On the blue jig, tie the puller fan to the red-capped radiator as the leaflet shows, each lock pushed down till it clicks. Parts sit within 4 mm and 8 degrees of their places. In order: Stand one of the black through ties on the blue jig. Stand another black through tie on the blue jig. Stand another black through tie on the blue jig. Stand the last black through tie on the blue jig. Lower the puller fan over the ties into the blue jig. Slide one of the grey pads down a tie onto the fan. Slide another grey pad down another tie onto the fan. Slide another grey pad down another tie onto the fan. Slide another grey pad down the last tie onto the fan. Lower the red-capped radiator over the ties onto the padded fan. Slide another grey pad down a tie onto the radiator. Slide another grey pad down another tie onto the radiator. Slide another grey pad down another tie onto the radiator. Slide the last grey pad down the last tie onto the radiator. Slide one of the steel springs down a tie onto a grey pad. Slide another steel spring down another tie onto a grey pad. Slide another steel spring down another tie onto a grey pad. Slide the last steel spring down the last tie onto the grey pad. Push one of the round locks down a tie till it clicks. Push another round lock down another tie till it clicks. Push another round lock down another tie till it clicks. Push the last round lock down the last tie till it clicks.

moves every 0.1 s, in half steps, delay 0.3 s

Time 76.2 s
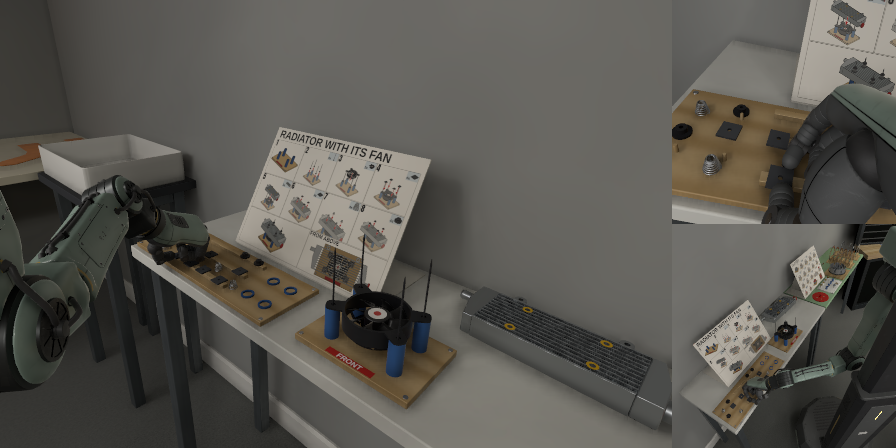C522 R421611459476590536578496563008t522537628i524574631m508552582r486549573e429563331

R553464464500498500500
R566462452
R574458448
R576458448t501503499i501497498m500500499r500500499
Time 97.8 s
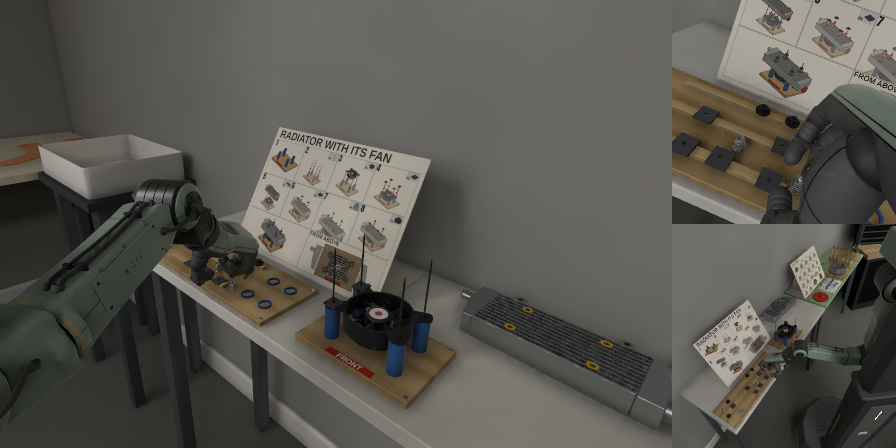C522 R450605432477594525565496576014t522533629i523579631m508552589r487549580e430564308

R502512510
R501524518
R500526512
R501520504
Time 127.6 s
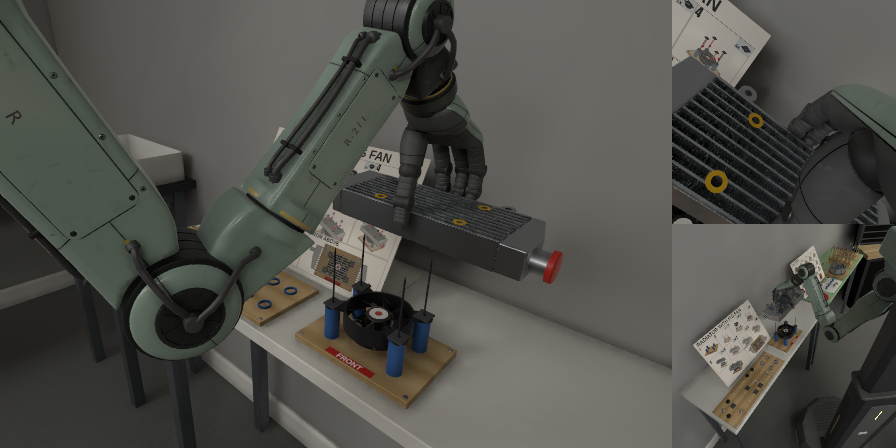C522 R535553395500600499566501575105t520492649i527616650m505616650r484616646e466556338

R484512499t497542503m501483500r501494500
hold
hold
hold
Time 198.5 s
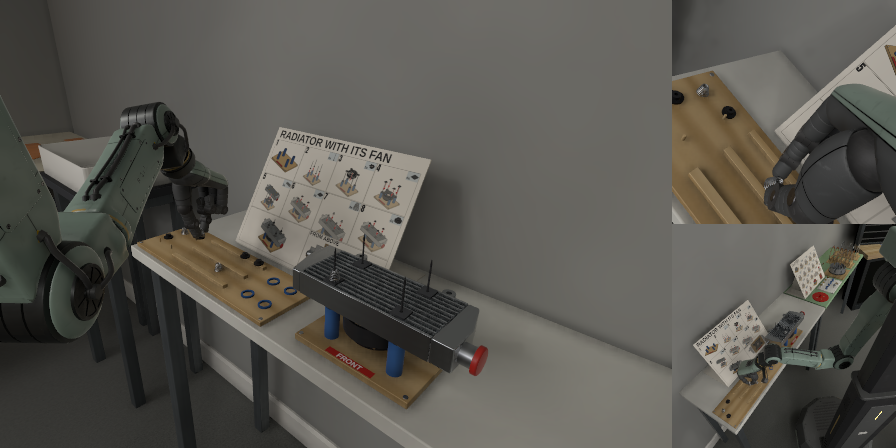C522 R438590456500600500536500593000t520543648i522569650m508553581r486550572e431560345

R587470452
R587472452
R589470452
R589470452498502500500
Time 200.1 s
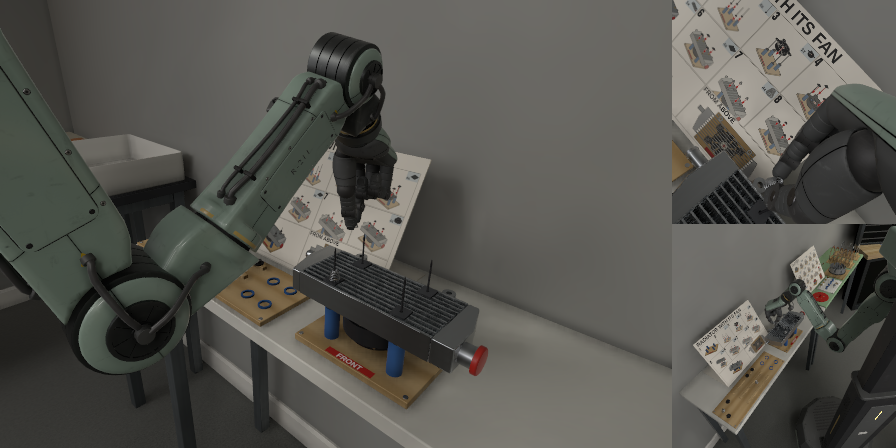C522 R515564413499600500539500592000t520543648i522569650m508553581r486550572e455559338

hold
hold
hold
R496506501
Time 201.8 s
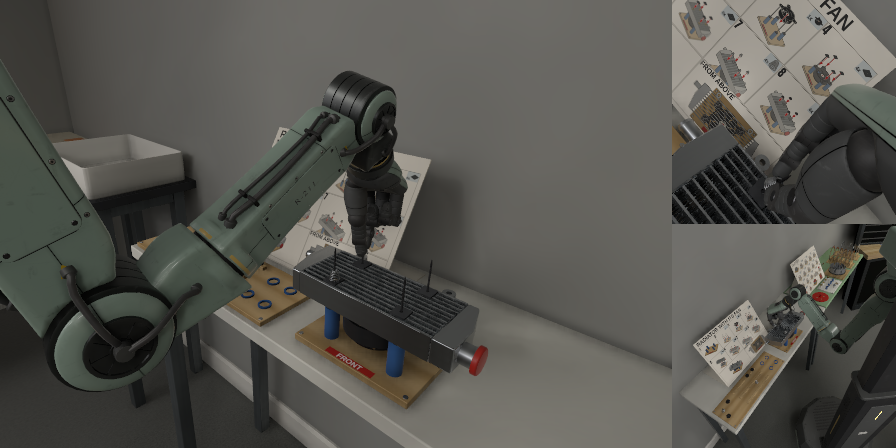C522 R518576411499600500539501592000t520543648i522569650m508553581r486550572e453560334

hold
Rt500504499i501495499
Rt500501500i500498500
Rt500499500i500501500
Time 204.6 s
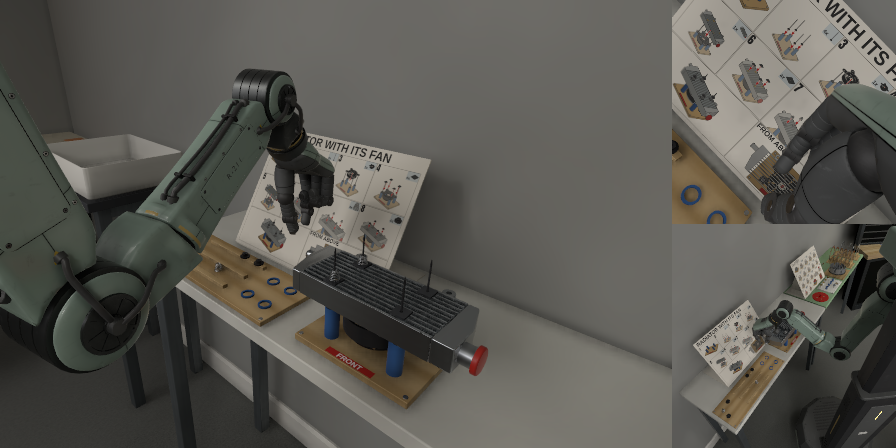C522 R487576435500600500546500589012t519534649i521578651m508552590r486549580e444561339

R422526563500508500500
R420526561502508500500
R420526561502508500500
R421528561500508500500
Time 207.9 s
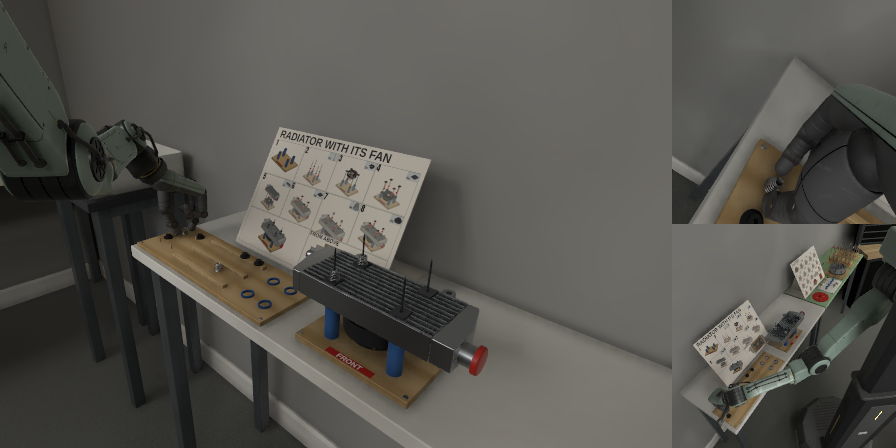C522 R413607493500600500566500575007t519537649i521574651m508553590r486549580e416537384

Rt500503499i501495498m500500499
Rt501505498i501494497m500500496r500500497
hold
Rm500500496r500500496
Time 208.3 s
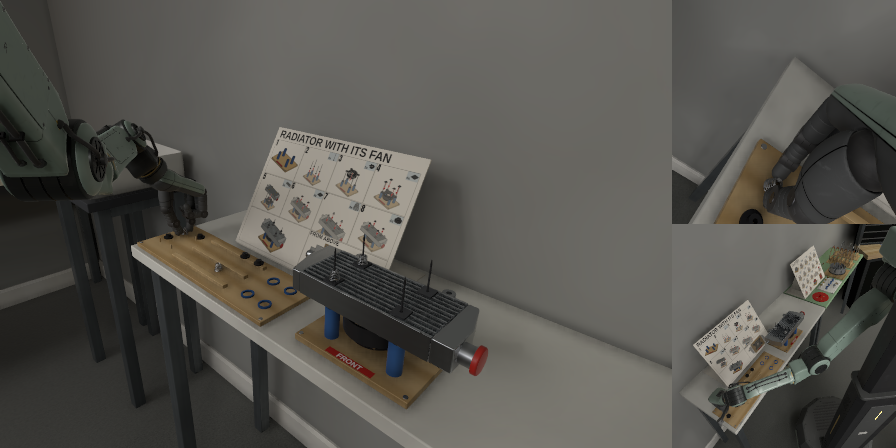C522 R413607493500600500566500576001t519540649i522569652m508553590r486549580e416537384

Rm500500496r500500497
Rt500505499m500500496r500500497
Rm500500496r500501497
R500494500
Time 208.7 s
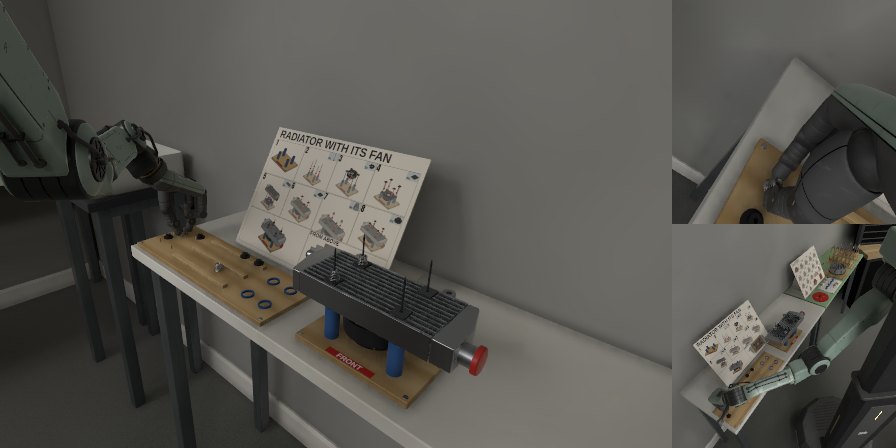C522 R413607493500600500566500576001t520540648i522568650m508553586r486549576e416537384

R500486500
R500478500r500501498
R500474500
R512472490
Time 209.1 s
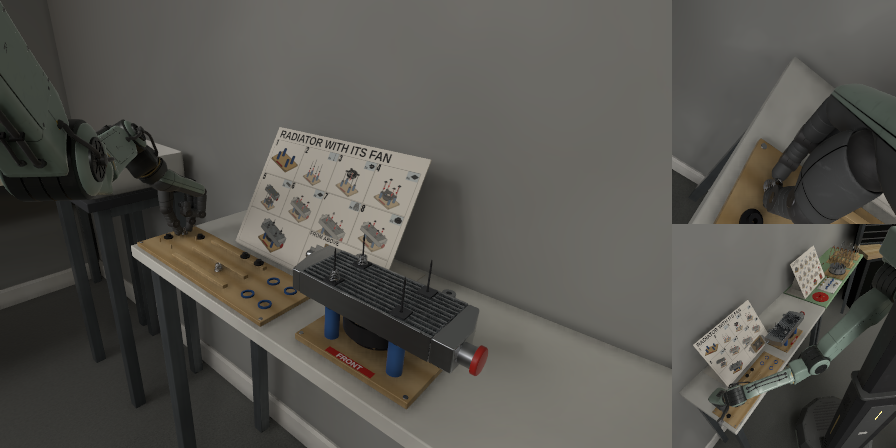C522 R413607493500600500566500576001t520541649i522568650m508553581r486550573e416537383

R533470470
R552472452
R566472439
R574472434
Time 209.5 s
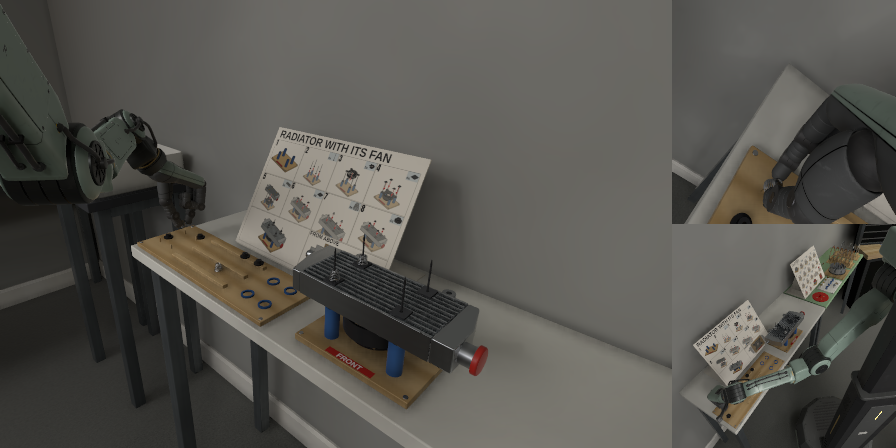C522 R414601492500600500566500576001t520541649i522568650m508553580r486550571e417539382

R574474434
R574474434
R574474434
R574472434498502498500
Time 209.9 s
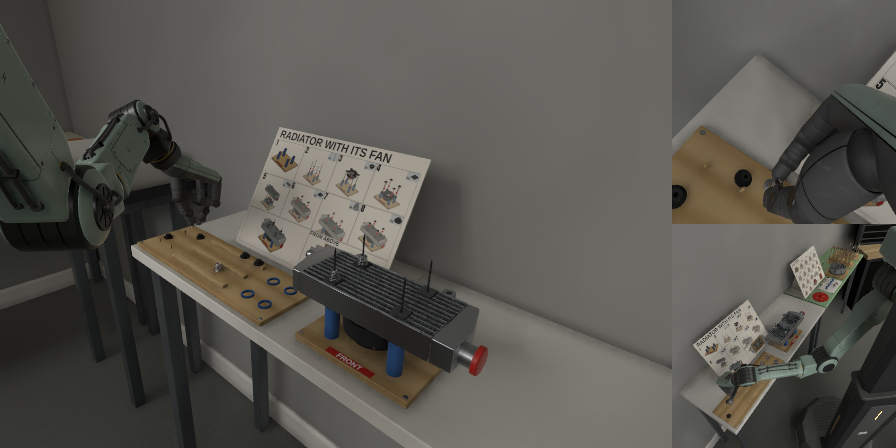C522 R428594480499600501566500576001t520541649i522568650m508553580r486550571e424549369

R574472434
R574474434
R574474434
R575472434
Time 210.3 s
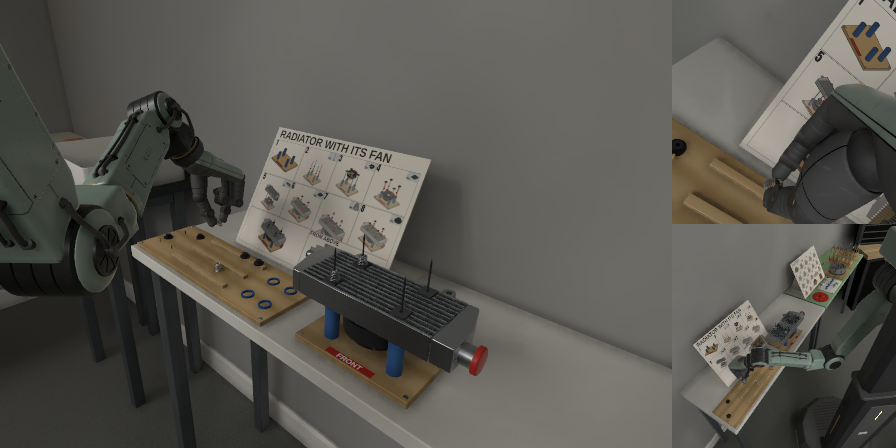C522 R444588465500600501566500575001t520541649i522568650m508553580r486550571e430556356

R574472434
R574472436498502500500
R574474436
R574472436
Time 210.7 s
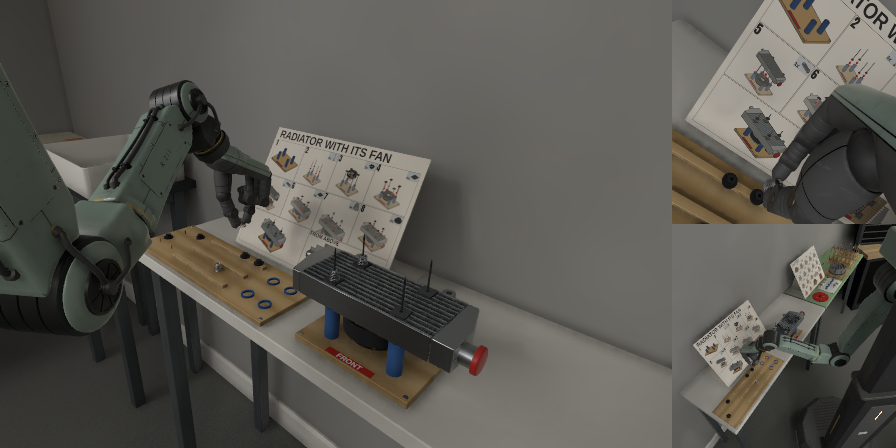C522 R460582451500600501566500575001t520541649i522568650m508553580r486550571e435560346

R572472434
R572472434
R574474434
R574472436500502498500
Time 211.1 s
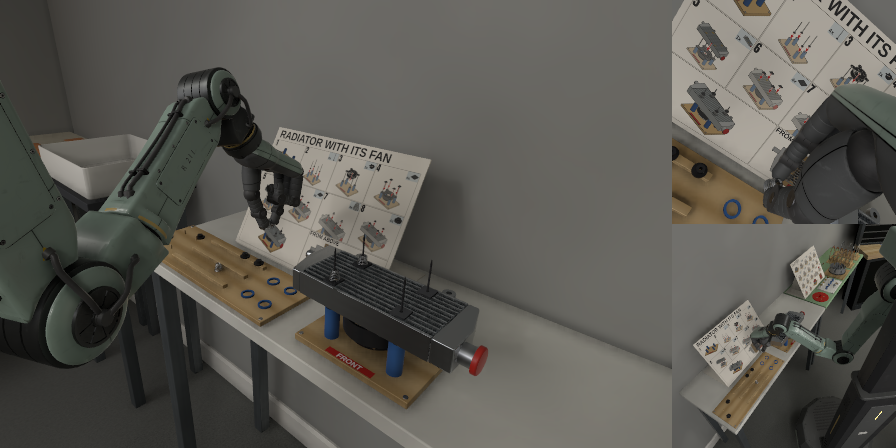C522 R477576436499600500567500575001t520541649i522568650m508553580r486550571e439561339

R572472436
R574474436
R576476438
R579480441498502500500
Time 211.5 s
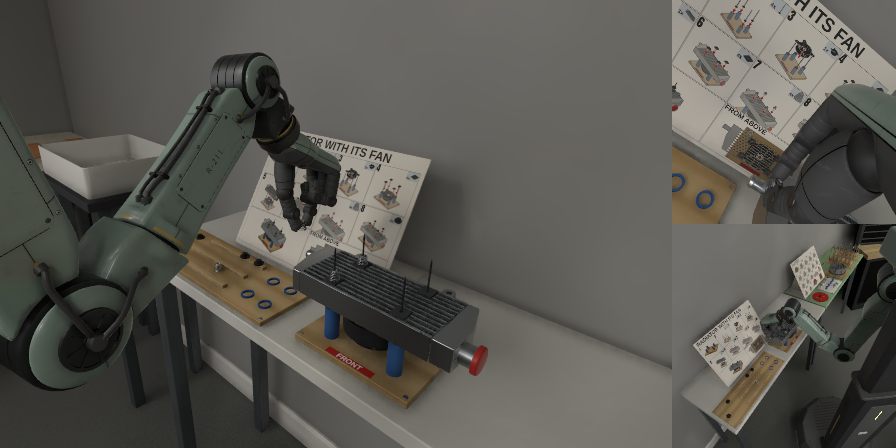C522 R493569422500600501567499574001t520541649i522568650m508553580r486550571e442562335

R582484445
R584490448
R589494450
R589496454t501506498i501496499
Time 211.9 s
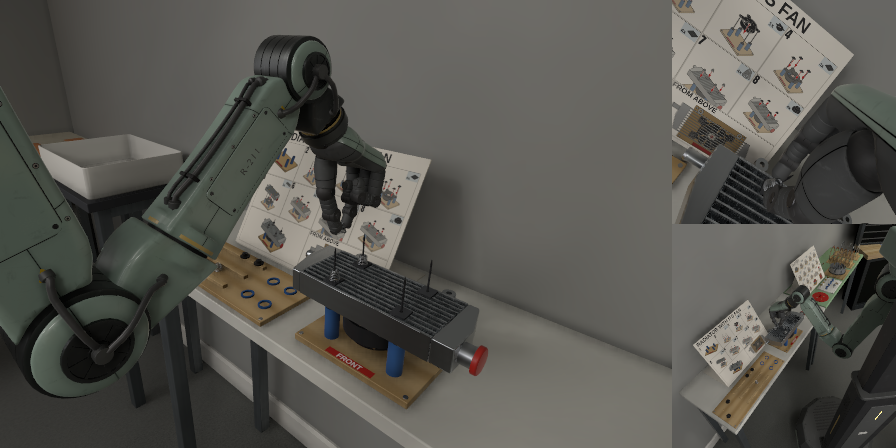C522 R510564408500600501567500574001t520541649i522568650m508553580r486550571e448561333

R584498459
R571500465
R552500474
R530500485
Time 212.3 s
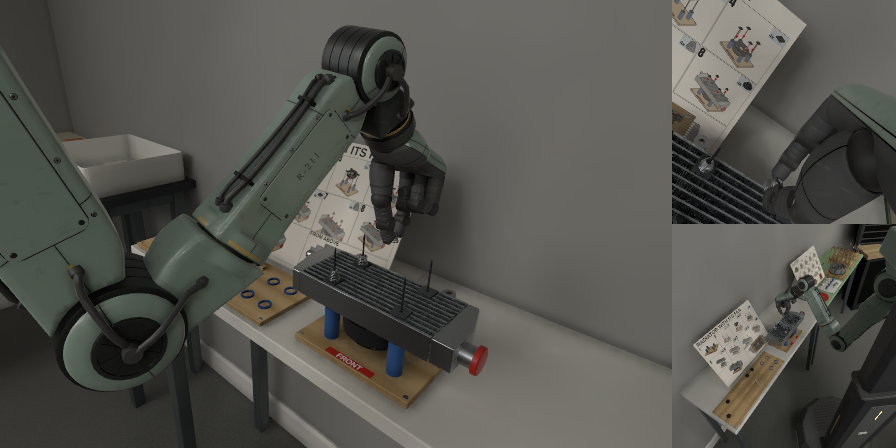C522 R530563396499600500567500574000t520541649i522568650m508553580r486550571e458559334

R511498494
hold
hold
hold
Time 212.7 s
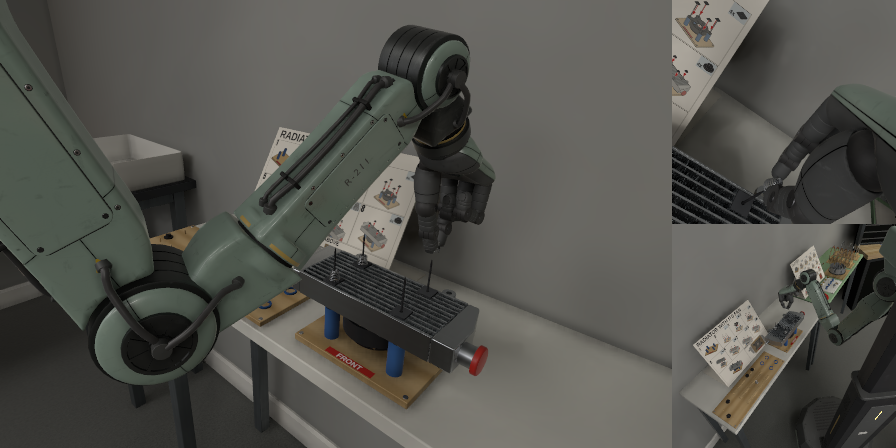C522 R542562391499600500568500574000t520542648i522569651m508553580r486550571e465557333

R496508503
R494514503
R496516503
R498514502
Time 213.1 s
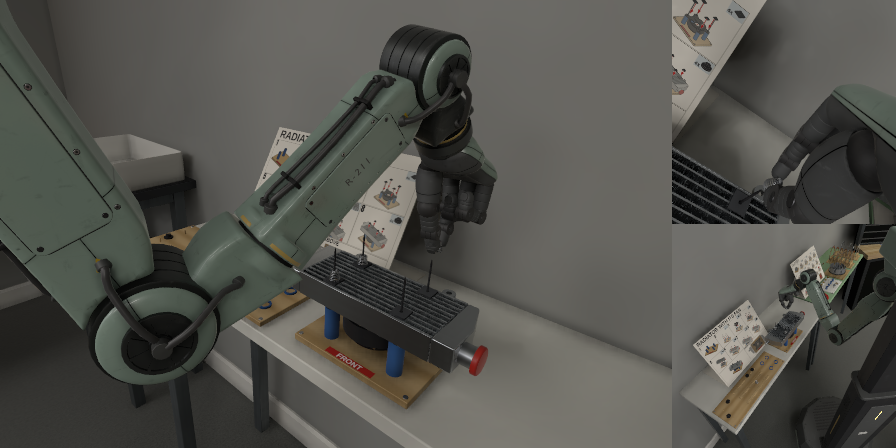C522 R542562390500600500568500574000t520542648i522569651m508553580r486550571e465557333

R500514500
R500516500
R500522500
R500530500
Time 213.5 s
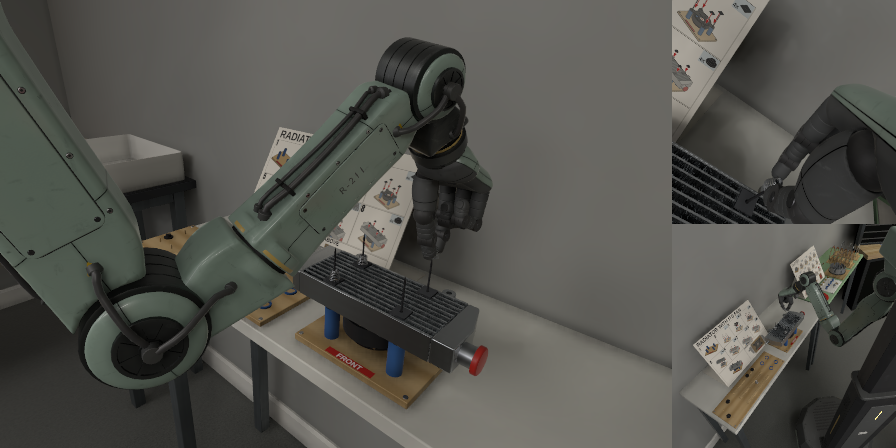C522 R541566391500600500568500574000t520542648i522569651m508553580r486550571e463558333

R500542498
R500548500
R500540500
R500524500
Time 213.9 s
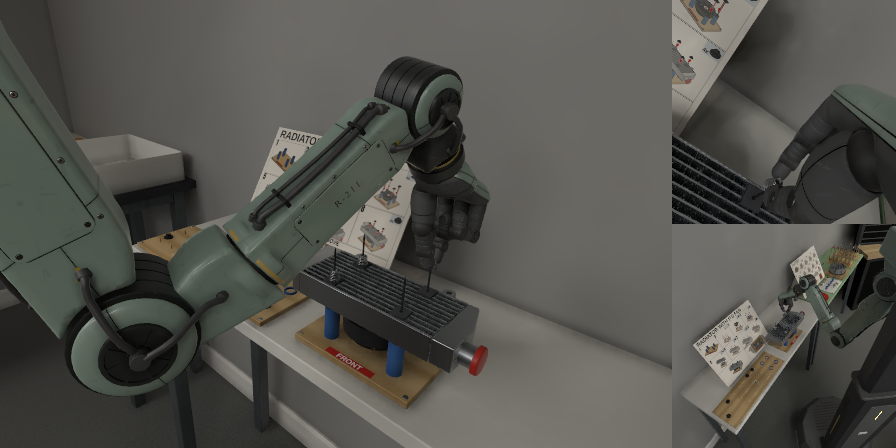C522 R541571391500600500568500574000t520542648i522569651m508553580r486550571e460559331

R500512500
hold
hold
hold
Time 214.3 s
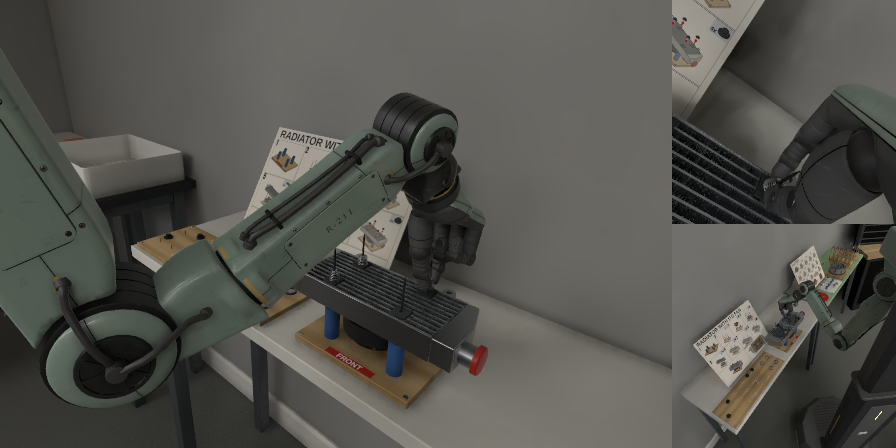C522 R542579391500600500568500574000t520541648i522569651m508553580r486550571e457560330

Rt500502499i500497499
Rt500499500i500499500
Ri500501500
hold
Rt500499500i500502500
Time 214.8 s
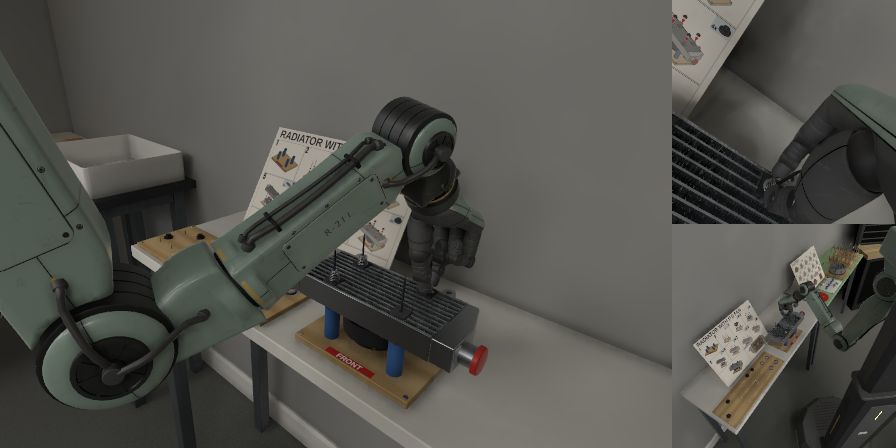C522 R542580391500600500568500574000t520541648i522568651m508553580r486550571e456560329

hold
Rt500495500i499505500m500500501
Rt500493500i499508499m500499504r500499504
Rt500495500m500500506r500499506
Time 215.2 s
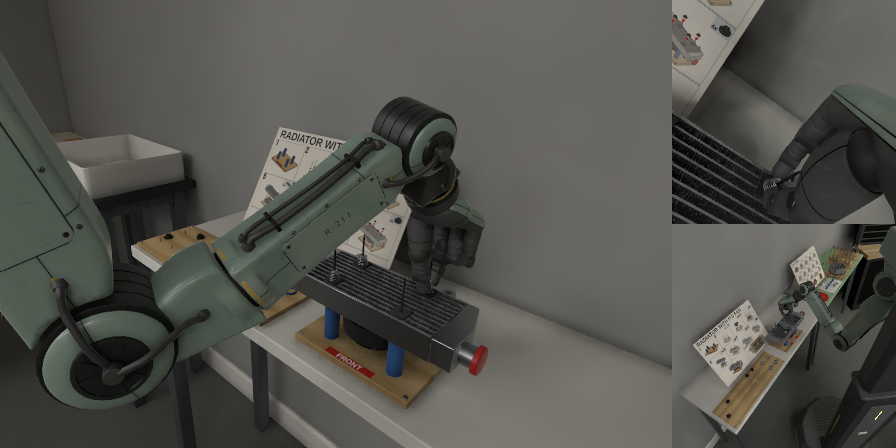C522 R542580391500600500568500574003t520540648i522570651m508553580r486550571e456560329

Rt500498501m500500506r500499506
Rm500500503r500499505
Rt500501500m499500503
R500488500
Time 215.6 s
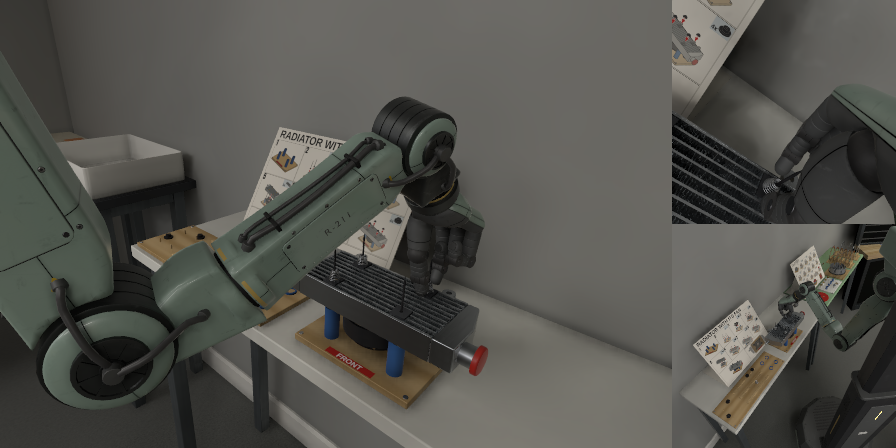C522 R542580391500600500568500574012t520534648i521577650m508552584r486549574e456560329

R500464500
R492444503
R483430509500498500500m500500501
R462438525500492500500
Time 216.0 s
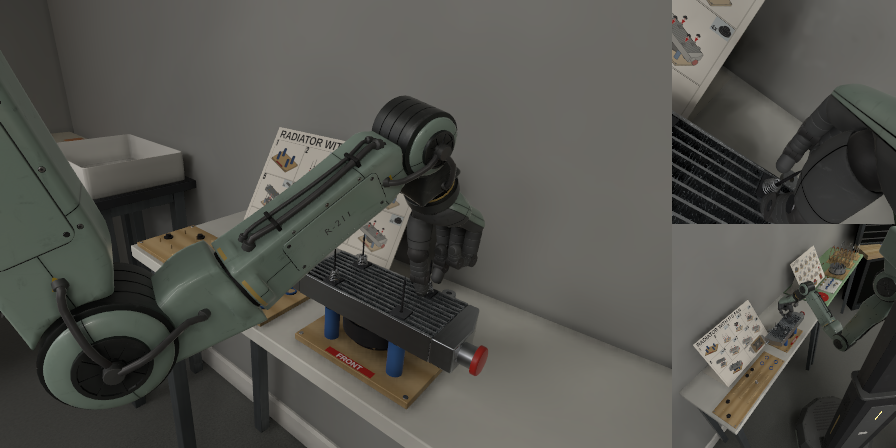C522 R542579391500600500568500574012t520534649i521579650m508552589r486548579e457560330

R434462542498482500500
R418480551498476502500
R412488554500472502500
R414492554500466502500
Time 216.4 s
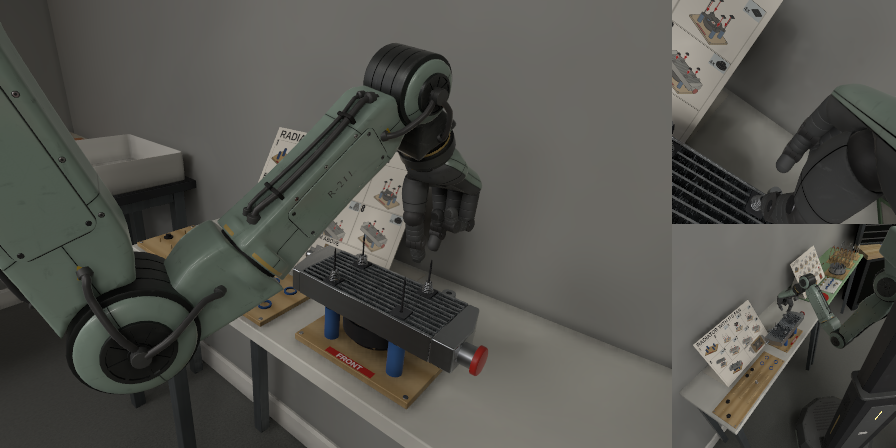C522 R537565394501600501566499575012t520534648i521579650m508552589r486548579e460559333

R416498554500464502500
R420506551500464502500
R423514548500464502500
R429522545500464502500
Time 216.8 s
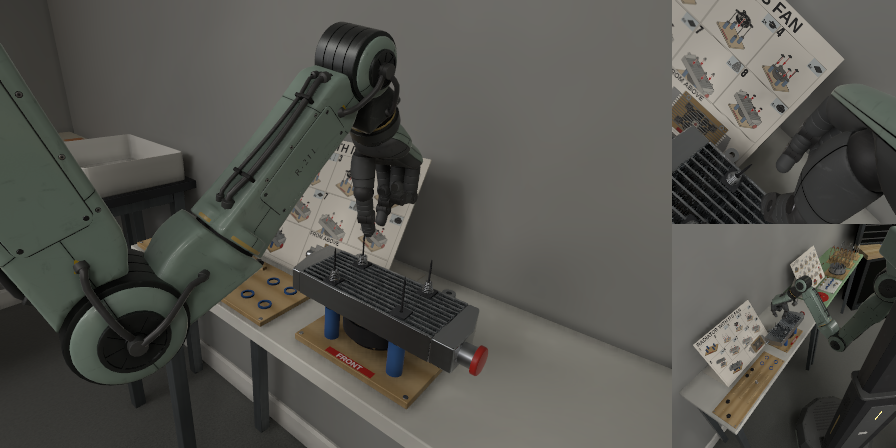C522 R518562405501600500548500588012t520534648i521579650m508552590r486548579e456559336

R432530543502464502500
R436536540502464502500
R438540540500464502500
R438544540500464502500
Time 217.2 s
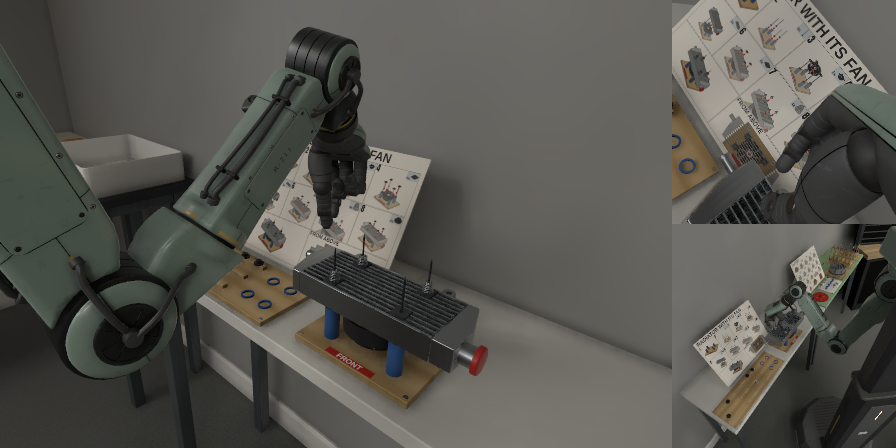C522 R501565416501600499523501597012t520534648i521579650m508552590r486548579e452560337

R438544540502466502500
R438544538502466502500
R438544540502464502500
R436546542500464502500
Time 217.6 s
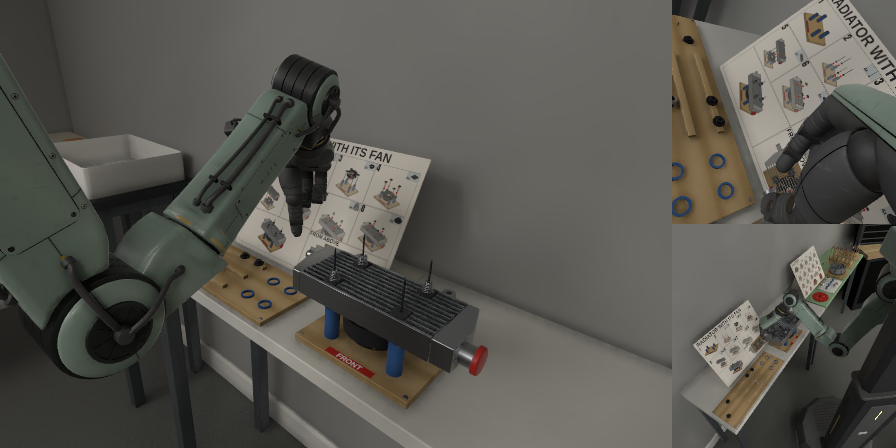C522 R487573425501600499495501600012t520534648i521579650m508552590r486548579e448560338

R433548545500466500500
R429550545502466500500
R427552546502466502500
R427552544502470502500
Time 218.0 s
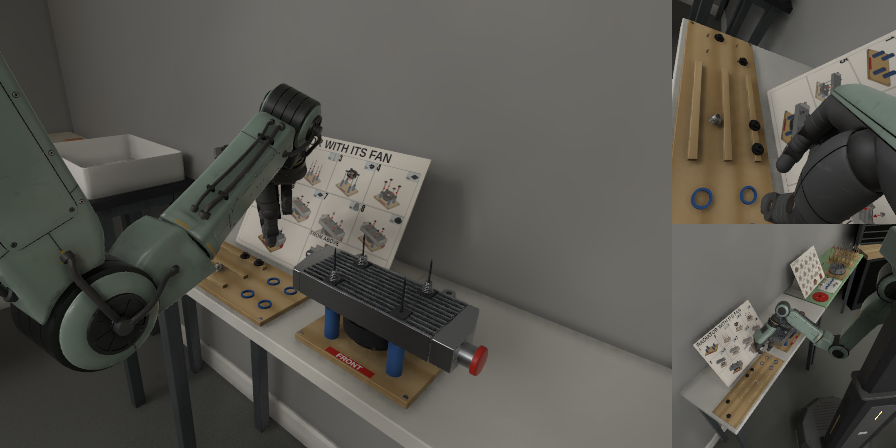C522 R473583434500600499468501595012t520534648i521579650m508552590r486548579e446560340

R429550543502474502500
R440544537502480502500
R456532528502488502500
R475518517
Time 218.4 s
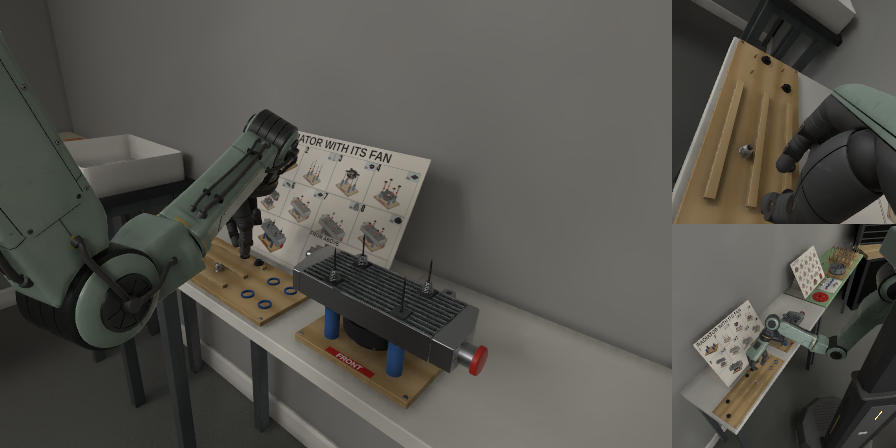C522 R457594444501600499446501584012t520534648i521579650m508552590r486548579e444559345

hold
hold
R500500500500500500500
hold
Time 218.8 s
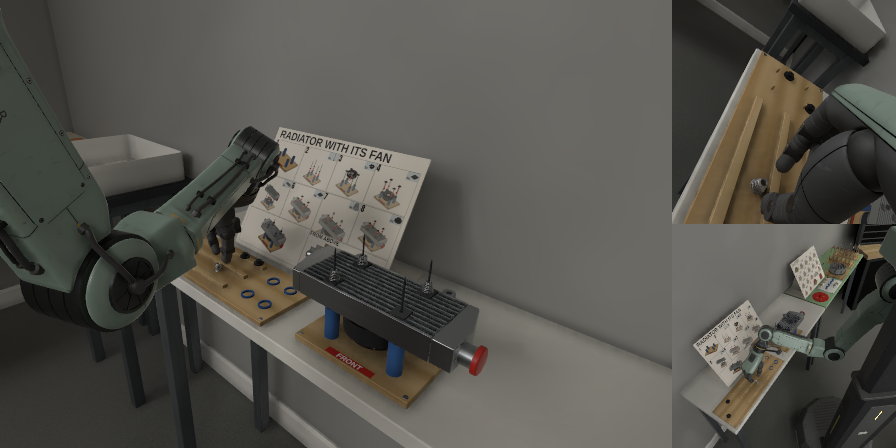C522 R447601450500600500437500578012t520534648i521579650m508552590r486548579e443558349

hold
hold
R495514497
R491526494
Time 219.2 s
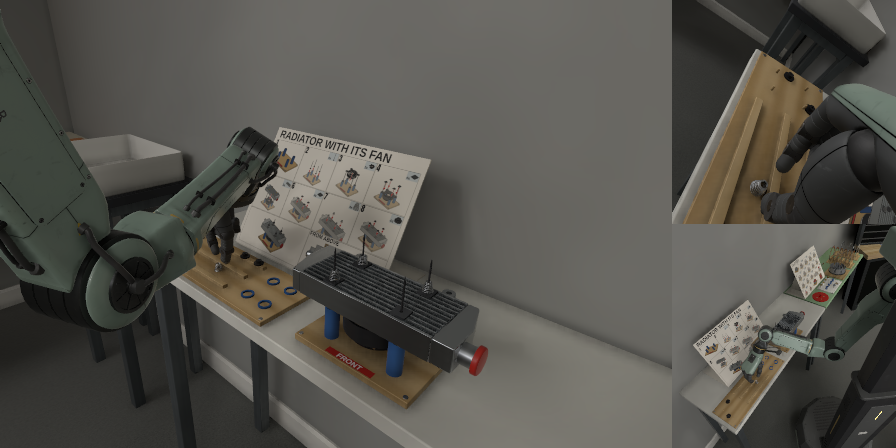C522 R447602450500600500437500578012t520534648i521579650m508552590r486548579e443558349

R493526495
R498518500
R500510500
hold
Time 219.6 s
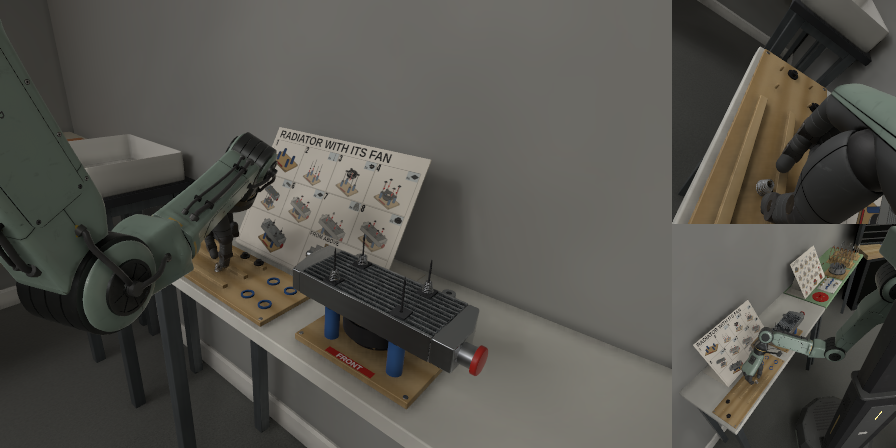C522 R446605449500600500437500578012t520534648i521579650m508552590r486548579e442558348

Ri499500500
hold
Rt500501500
Rt500504500i500497500
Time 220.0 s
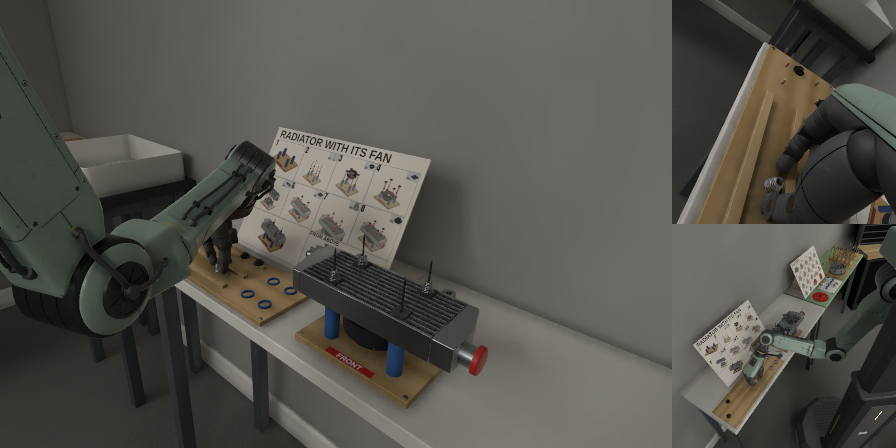C522 R445607449500600500437500578012t520534648i521579650m508552590r486548579e442559348

hold
Rt499504500i500496500
Rt499504500i500496500
hold
Rt500504500i500496500
Rt500504500i500496500
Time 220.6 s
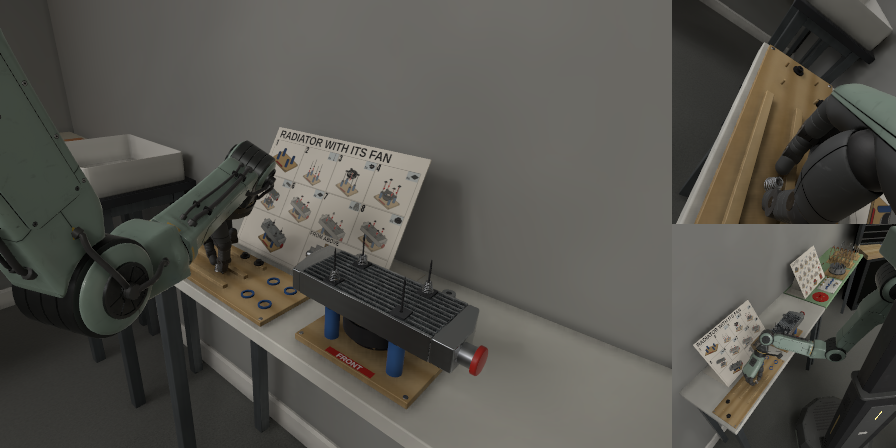C522 R445607449500600500437500578007t520538648i521576650m508552590r486548579e442559348

Rt500504500i500496500
Rt500501500i500499500
Rt501504498i501496498m500500498r500500498
Rm500500496r500500496
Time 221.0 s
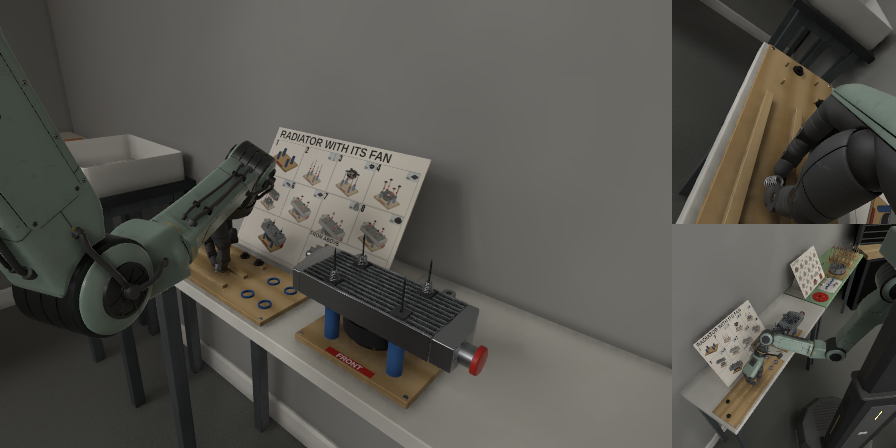C522 R445607449500600500437500578001t519542649i521572650m508552590r486548579e442559348

Rt501506499i501494499
Rm500500496r500500497
Rm500500496r500501497
Rm500500496r500501497
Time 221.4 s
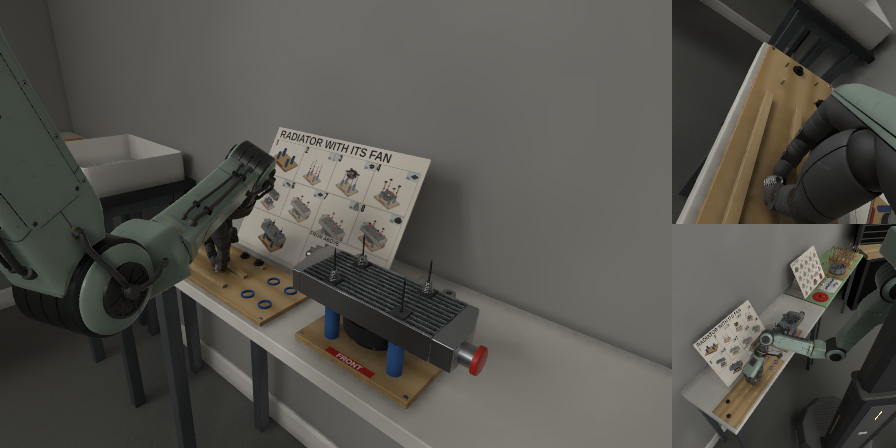C522 R445607449500600500437500578000t519543648i522571650m508552587r486549576e442559348

hold
R500498500m500501497r500501498
R504486497
R512470490
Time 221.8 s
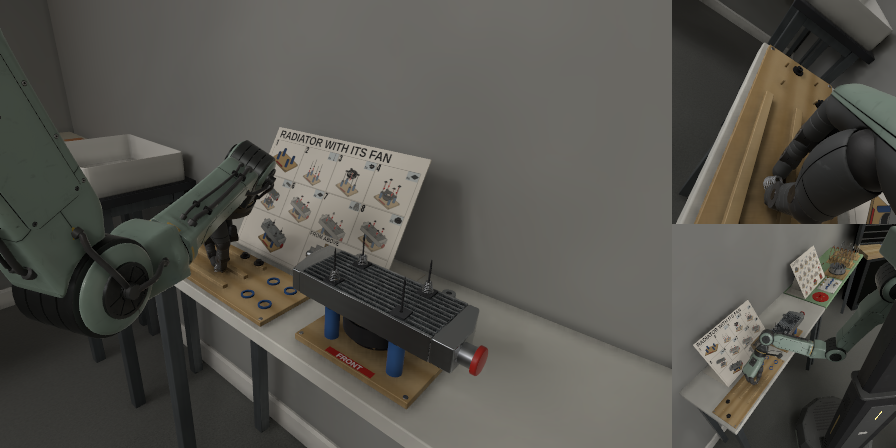C522 R445607449500600500437500578000t519543649i522570651m508552582r486549573e442559348

R531460468500504500500
R550458448500510500500
R562456436500516500500
R565454431498520500500
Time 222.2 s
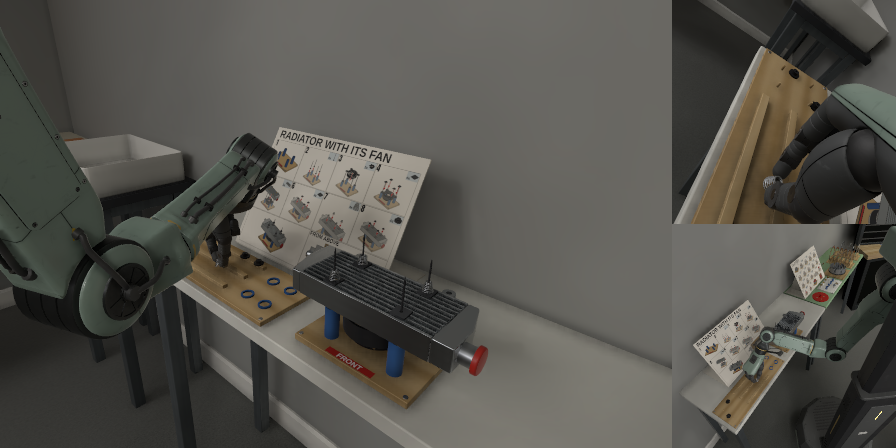C522 R447602448500600500438500578000t519543649i522570651m508554580r486550571e442559347

R567454431498522500500
R567454431498524500500
R567454433498524500500
R567454431498526498500
